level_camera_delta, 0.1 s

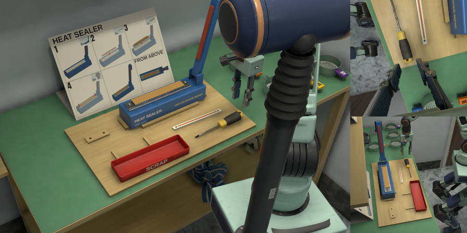R 245 945 1167, 0 100 -1, -54 1 84, 43. Camera 1806, 1 66 75, 100 -2 0

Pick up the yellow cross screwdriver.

R499502500498500502500
